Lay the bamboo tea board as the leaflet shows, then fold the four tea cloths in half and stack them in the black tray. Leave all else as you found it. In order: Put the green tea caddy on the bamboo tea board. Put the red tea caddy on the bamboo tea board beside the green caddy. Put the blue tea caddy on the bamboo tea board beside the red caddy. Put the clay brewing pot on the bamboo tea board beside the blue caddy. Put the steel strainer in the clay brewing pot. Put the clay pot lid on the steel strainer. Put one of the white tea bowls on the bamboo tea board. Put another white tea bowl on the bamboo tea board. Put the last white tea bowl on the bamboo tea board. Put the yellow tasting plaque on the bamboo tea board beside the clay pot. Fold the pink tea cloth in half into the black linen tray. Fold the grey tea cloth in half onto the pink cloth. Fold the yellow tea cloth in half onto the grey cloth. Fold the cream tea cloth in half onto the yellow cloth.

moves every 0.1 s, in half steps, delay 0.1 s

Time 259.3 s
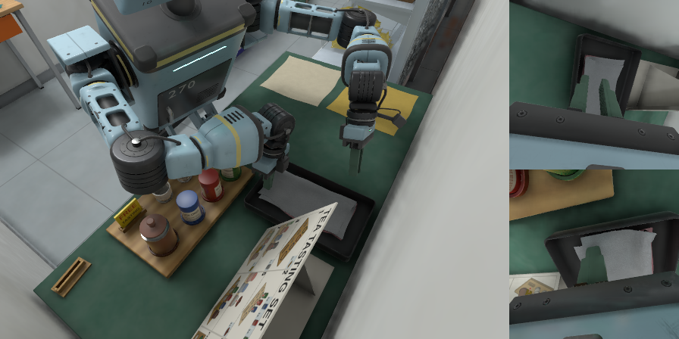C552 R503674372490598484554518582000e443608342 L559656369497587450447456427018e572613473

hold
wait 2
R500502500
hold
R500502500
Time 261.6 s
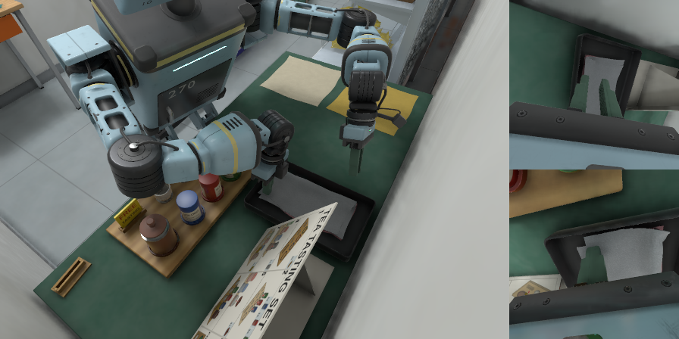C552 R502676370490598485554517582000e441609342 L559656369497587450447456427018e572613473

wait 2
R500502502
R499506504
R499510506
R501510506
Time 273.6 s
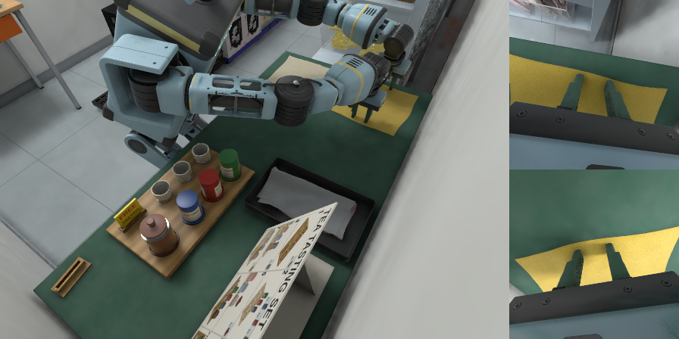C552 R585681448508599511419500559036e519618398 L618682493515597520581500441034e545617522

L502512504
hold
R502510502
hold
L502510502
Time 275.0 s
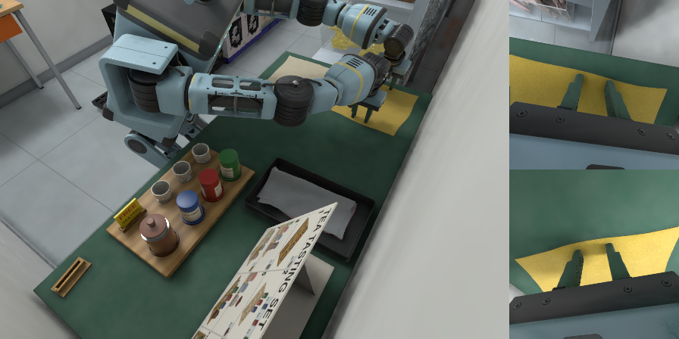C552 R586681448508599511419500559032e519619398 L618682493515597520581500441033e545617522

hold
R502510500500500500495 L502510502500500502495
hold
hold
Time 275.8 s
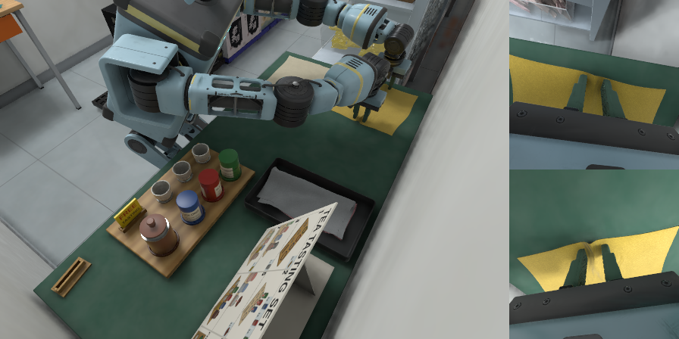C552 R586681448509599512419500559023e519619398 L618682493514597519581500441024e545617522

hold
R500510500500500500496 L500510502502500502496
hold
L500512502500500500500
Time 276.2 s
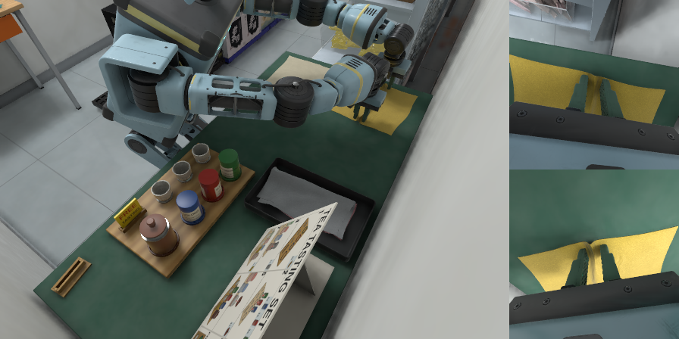C552 R585681448509599512419500559020e519619397 L618682493514597520581500441020e545617522

R502508500
R502508500498500502495 L500512502500500500495
hold
R502510500500500500500
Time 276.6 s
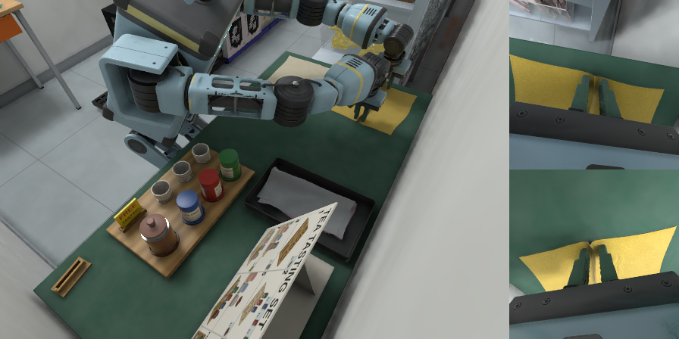C552 R586681448508599511419500559016e519619398 L618682493515597520581500441016e545618522

L500510502
R502508500500502500495 L502510502500500502495
L502512502
R502510500500500500500
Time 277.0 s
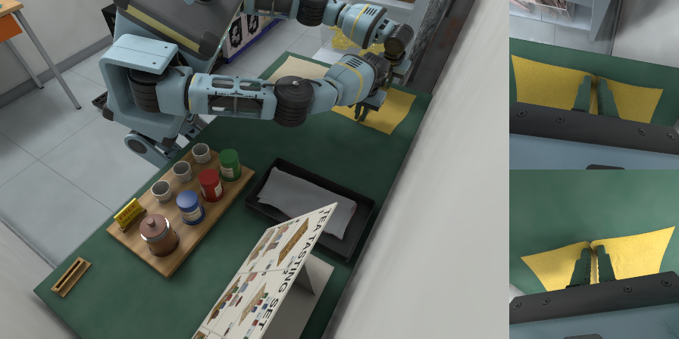C552 R586681448509599511420500560012e519619398 L618682493514597520581500441012e545618522

hold
R502508500500500500497 L500510502500500500497
R502510500500500500497
L500512502
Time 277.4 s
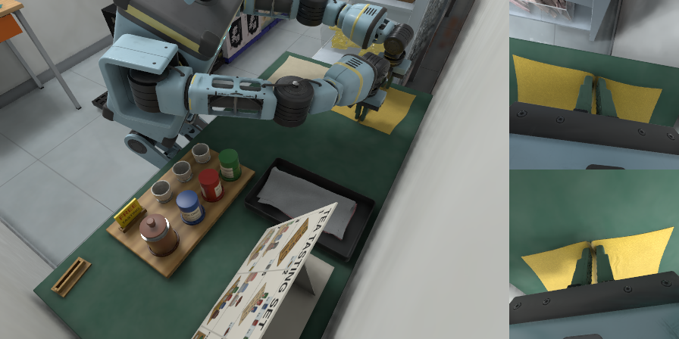C552 R586681448509599511420500559009e519619398 L618682493515597519581500441008e545618522

hold
R502508498500500500497 L502512502500500502497
hold
R502510498500500500504 L500510502502500500504
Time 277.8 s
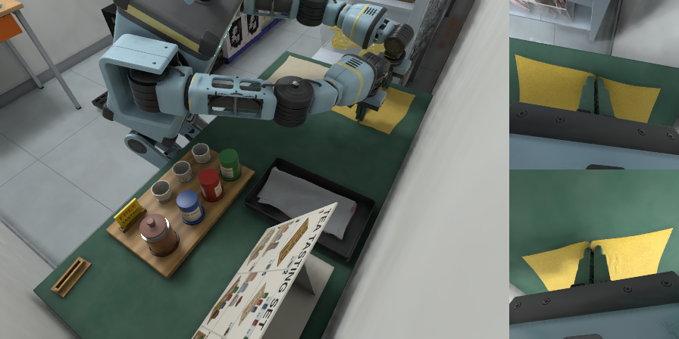C552 R586681448509599511419500559003e519619398 L618682493514597519581500441003e545618522

hold
R502510498500500502495 L500512502500500502495
L500512502500500502500
hold
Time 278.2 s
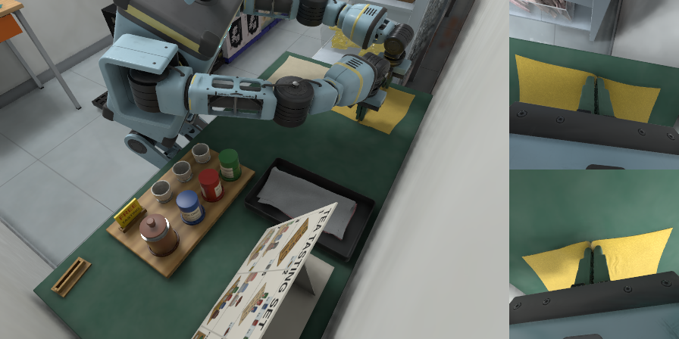C552 R586681448508599512419500559002e519619398 L618682493514597520581500441002e545618522

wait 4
R502508498
hold
hold
R502506502 L498508500
R504502503 L496504497
R505496505 L496498497
R502488504 L498490498
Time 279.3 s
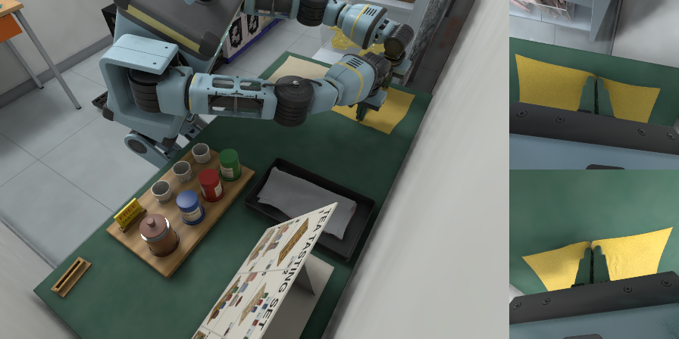C552 R586681449508599511419500559002e519619399 L618682493515597520581500441002e545618522

R500478500 L500480500
R500474500 L498474500
R500470500 L500470500
R500466500 L500466500
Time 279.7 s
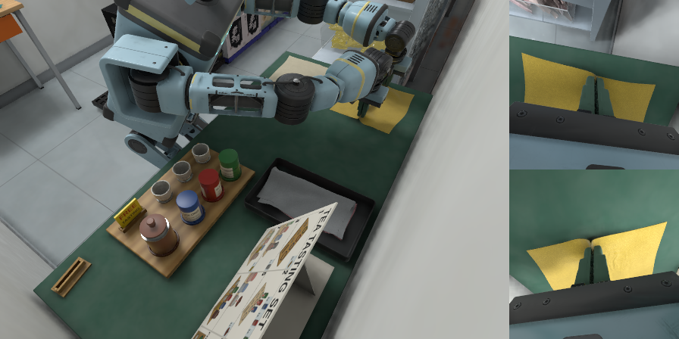C552 R586677449508599512419500559002e519617398 L618678492514597520581501441002e546616523

R498464500500502500500 L500464498500502500500
R496464500 L500462498
R494460501500502500500 L498460498500504500500
R492458501500504500500 L498458496500504500500
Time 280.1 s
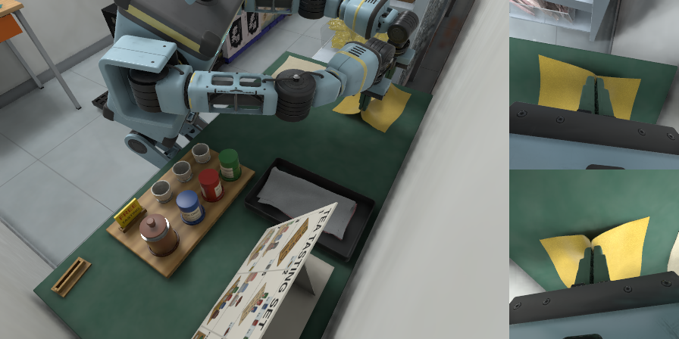C552 R586670449508599512420500560002e519613397 L618670492514597520580500440002e546612524

R490458503500506500500 L498458496500506500500
R488456503500506500500e501470490 L499456494500506500500
R486452504500508500500 L498454496500508500500
R484452502500510500500 L497452492500508500500
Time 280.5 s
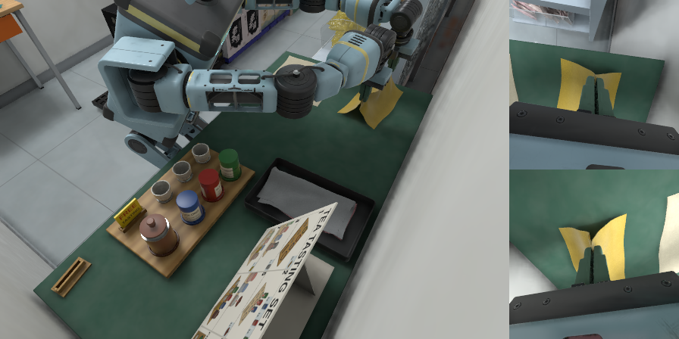C552 R584660450509599511422500563002e520608395 L617661491515597519578500437002e546608526

R480456502500510500500 L497454490500510500500
R480458500498510500500 L494458485500512500500e498472500
R475464495498512498500 L491464479498514498500
R471468492498516496500 L491468473496516497500
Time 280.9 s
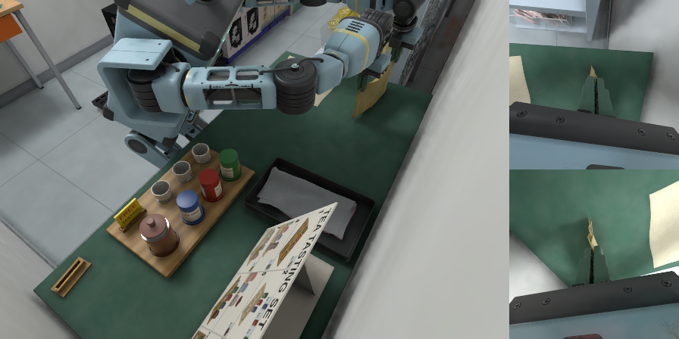C552 R580650450510599510427501568002e519602392 L617651489517597518573500431002e546602526

R464476488496518497500 L487476463496518497500
R460480485494520497500 L485480458493520495500
R455486481493522495500 L482486450493522495500
R453490480493524495500 L479488446491522495500
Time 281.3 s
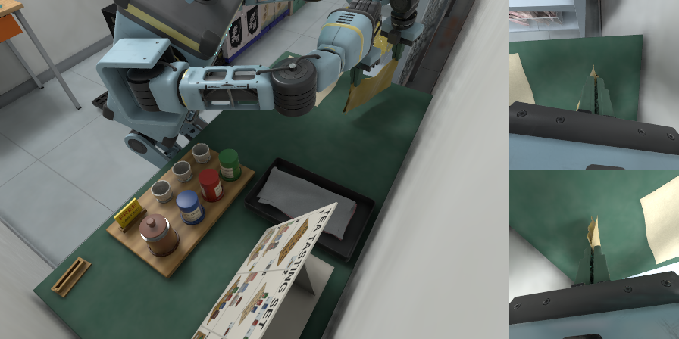C552 R573644448514599505437505577002e518599385 L614645482522597512563495422002e546600528

R453492478491524495500 L476490438491524495500
R453492478489526495500e491480477 L476492438489526495500
R453492478489526495500e492478481 L476492436489526495500
R453492480490526497500e492480483 L474492439489526495500
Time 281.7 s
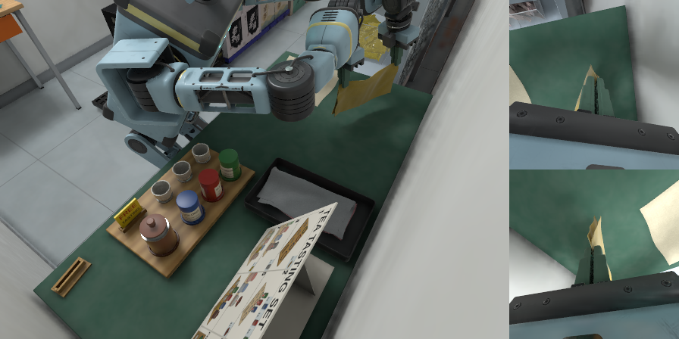C552 R562642443519598496452513587002e516595378 L609643469527596501548488413002e546600528

R455490479490526497500e495478489 L472492437489526495500e501496494
R455492481490524497500 L472494437489524495500
R457492481490524497500 L472490437490524497500
R459494481490526499500 L470494437490526497500
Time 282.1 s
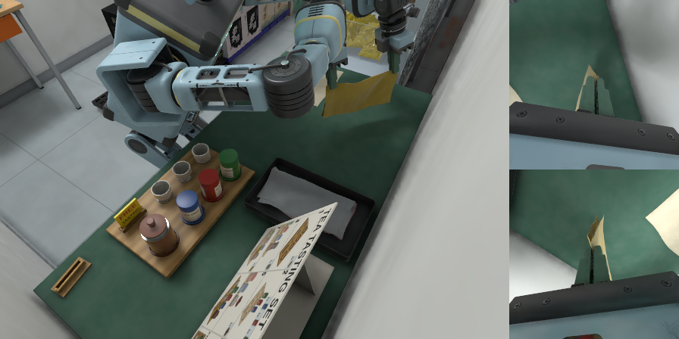C552 R553640439520597485469521593002e514591376 L603641456529595489531479407002e546600526

R466492482492524499500e494472503 L474492441490524497500
R468494486492520499500e490458503 L476494451492520499500
R474494487492516499500e490460503 L479494458492516499500
R479496491494512499500e493470505 L482496466494512499500
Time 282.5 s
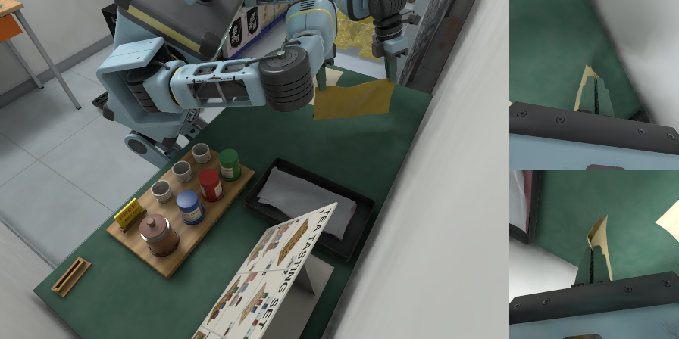C552 R545639435518595475486527595002e513585375 L597640443528593477514473405002e546602523

R485498494496510500500e495478505 L489498475496510500500
R491498495498506500500e495480505 L492498485498506500500
R498498498 L497498492498502500500
hold
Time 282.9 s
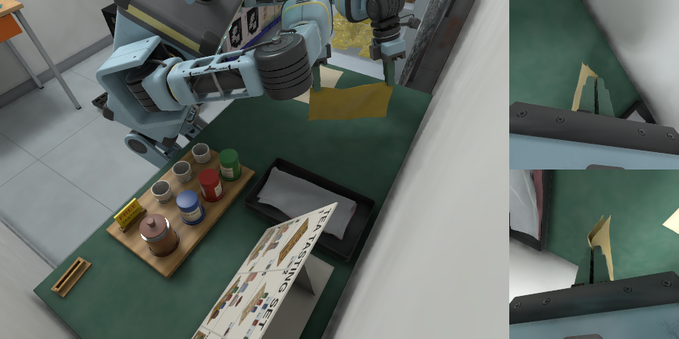C552 R541638434517594471493531595002e512580376 L594639438526592472507469405002e546602521

hold
hold
hold
hold
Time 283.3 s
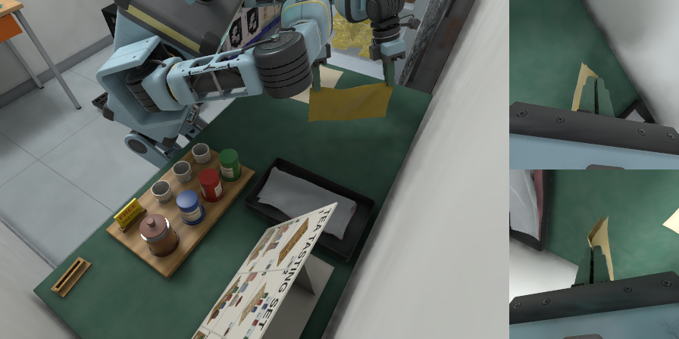C552 R541638434517594471493531595002e511579376 L594639437526592472507469405002e546602521

hold
hold
hold
hold
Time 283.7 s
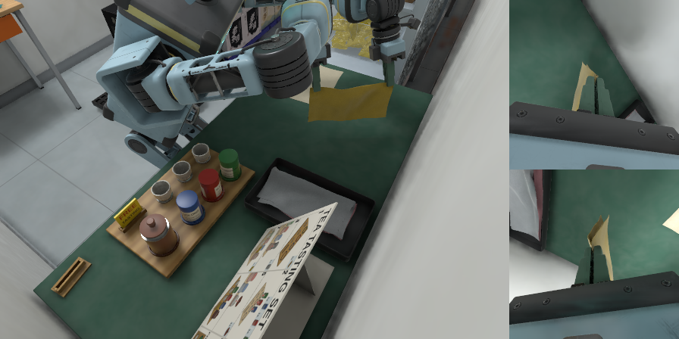C552 R541638434517594471493531595002e511579376 L594639437526592472507469405002e546602521

hold
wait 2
B500500499
B500500493
B500500482
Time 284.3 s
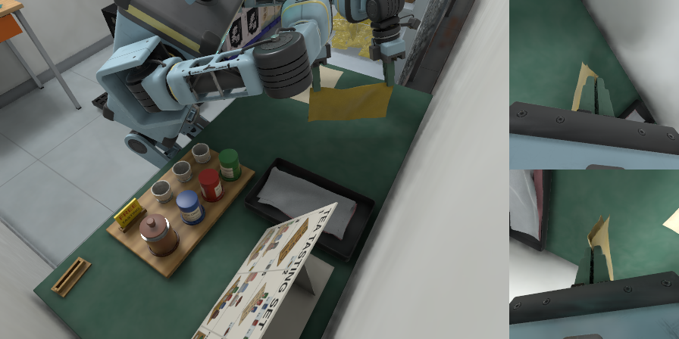C552 R541638434517594471493531595002e511579376 L594639437526592472507469405002e546602521

B500500468
B500500456
B500500445
B500500436
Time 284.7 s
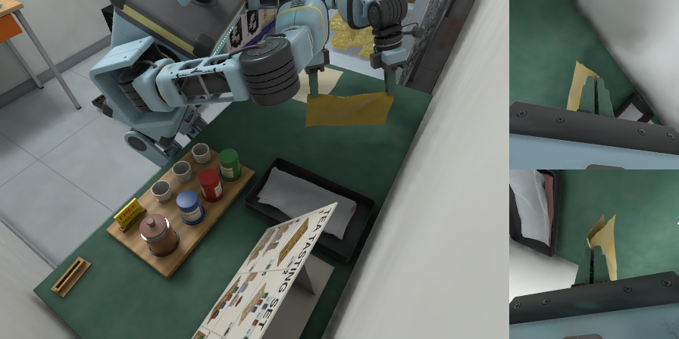C552 R538638425514594470501531595002e503579370 L591639424523592470499469405002e550602511

B500500430
B500500426
B500500423
B500500423
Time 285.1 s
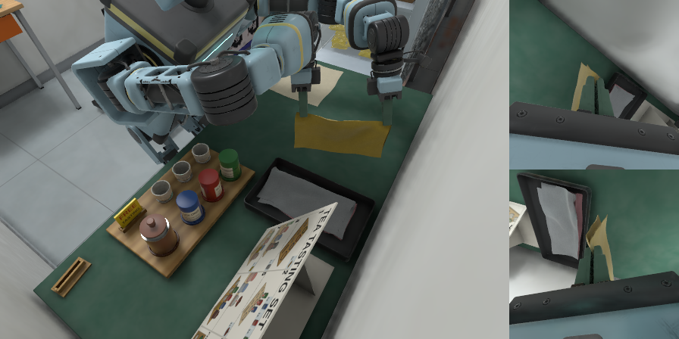C552 R527638404508594467521531593002e482579357 L579639392517592466480469407002e557602486

B500500427
B500500432
B500500439
B500500448
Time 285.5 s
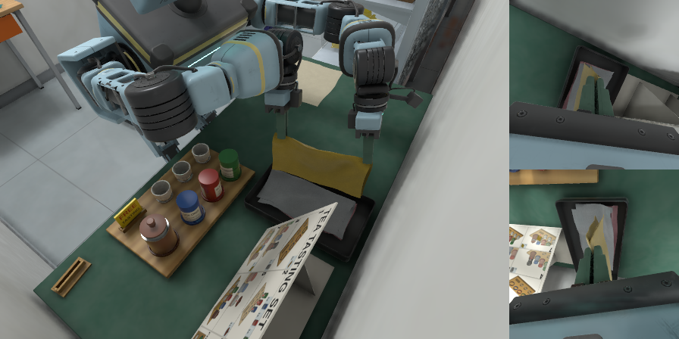C552 R511638384500594467540530586002e457579349 L559639362509592463460469414002e558602458

B500500461
R500500502 B500500473
B500500487
hold
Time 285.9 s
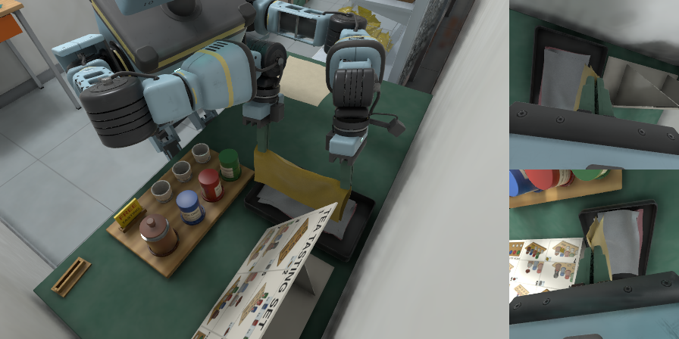C552 R500638375496594467551530580002e442579347 L545639346504592462449469420002e556602442

hold
B500500500
hold
hold
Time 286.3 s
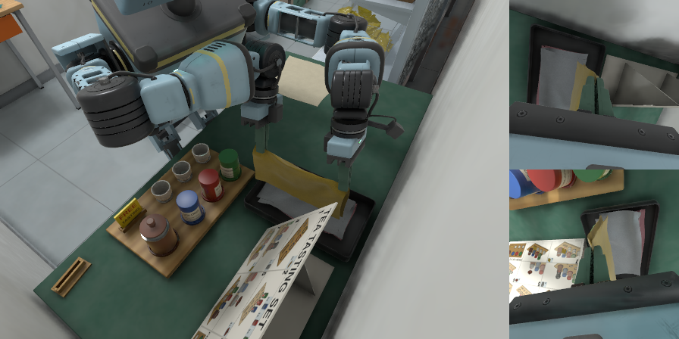C552 R500638375496594467552531580002e441579347 L545639346504592462449469420002e556602442

hold
hold
hold
hold
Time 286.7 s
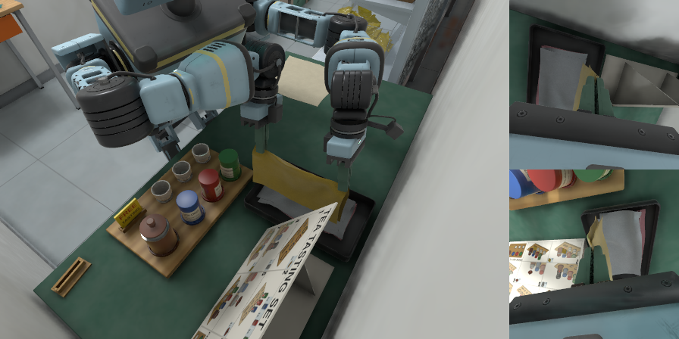C552 R500638375496594467552531580002e441579347 L544639346504592462449469420002e556602442

hold
hold
hold
hold
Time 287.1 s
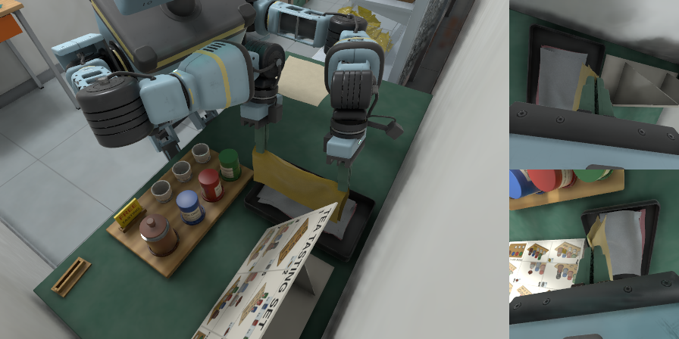C552 R500638375496594467552531580002e441579347 L544639346504592462449469420002e556602442

hold
hold
hold
hold
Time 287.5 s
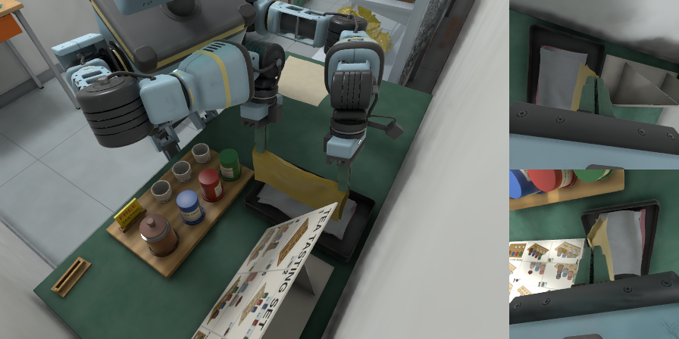C552 R500638375496594467552531580002e441579347 L544639346504592462449469420002e556602442

hold
hold
hold
hold
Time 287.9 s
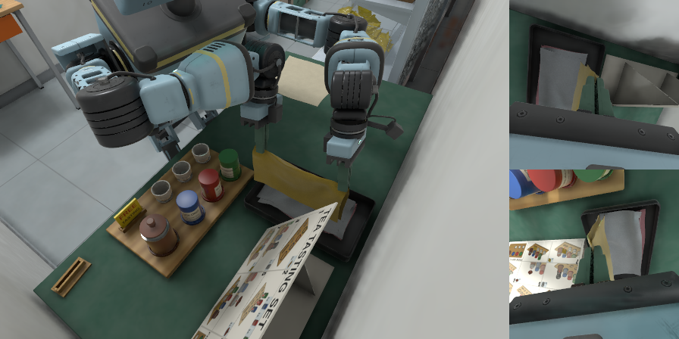C552 R500638375496594467552531580002e441579347 L544639346504592462449469420002e556602442

hold
hold
hold
hold
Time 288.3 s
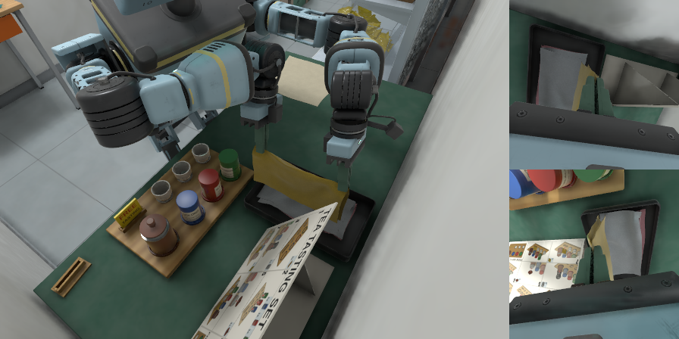C552 R500638375496594467552531580002e441579347 L544639346504592462449469420002e556602442

hold
hold
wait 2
R500502498 L500500496498500500500
R499502494498502502500 L497502494496500500500
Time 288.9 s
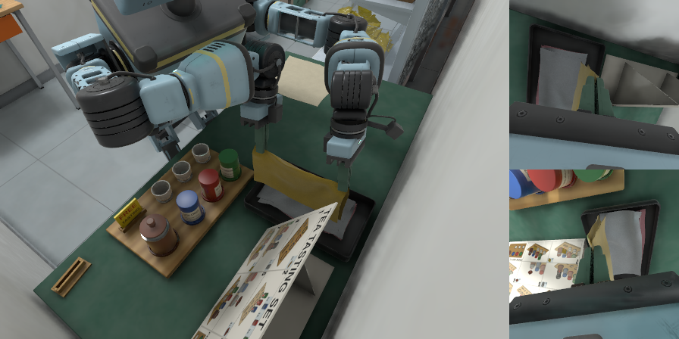C552 R500638375496594467552531580002e441579347 L544639346504592462449469420002e556602442

R497504488497502504500 L495504489496500500500
R496506484495500505500 L496506484494500503500
R496508480491500505500 L493506479493502505500
R493508475489500505500 L493508475491502507500
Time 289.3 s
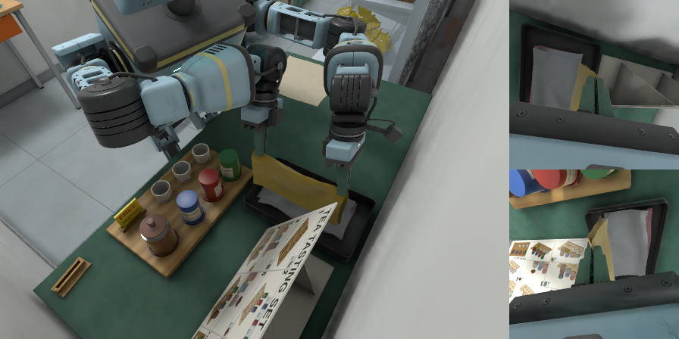C552 R499639372493593464551535579002e441580347 L544640343502591458449465421002e555603441

R492508471489500507500 L492510471487500508500
R490510469489500507500e499484506 L492512469487500508500
R493512473489500507500e501480510 L493512473489500507500
R493512477489500505500e503484510 L493512477489500505500
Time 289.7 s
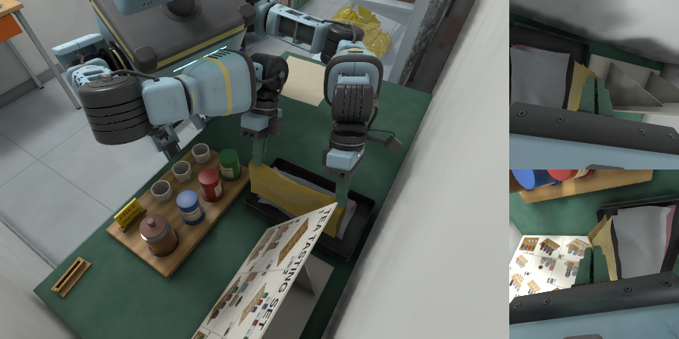C552 R497641366488589456549544575002e442579347 L542642337497587451451456425002e554607439

R496514482491502505500e505494505 L496514480491500505500
R498514486493500505500 L496516484493500505500
R499516492 L499514492494500503500
R500518496496500502500 L500516498496500502500
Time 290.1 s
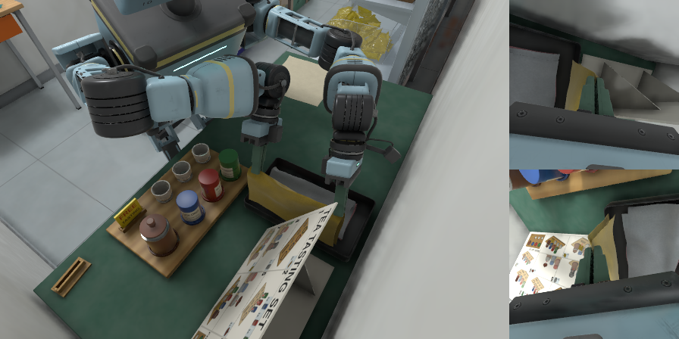C552 R496644362485586451547550573002e443577349 L541645333494584446453450427002e553610439

R502516502 L502516504
R505516507 L505516505
R505516511 L507516509
R507516511 L505516511
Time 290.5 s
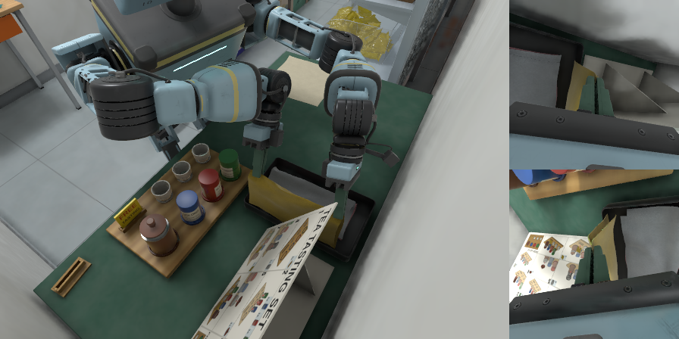C552 R497648363484585450547551572002e445579349 L541648334493583445453448428002e554613440

R508514513 L508516513
R510514515 L510514515
R510514515 L510512515
R510514515 L510514515
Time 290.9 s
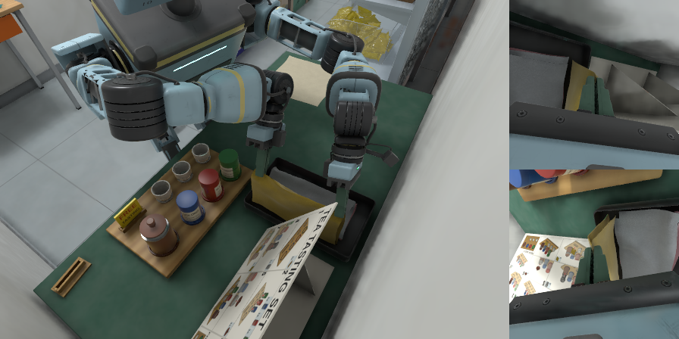C552 R499651366484585450547551572002e448581351 L543652337493583445453449428002e556615443

R510514515502500498500 L510514515
R510514515 L510514515502502500500
R510512515 L510514515
R510514515 L510514515502500498500
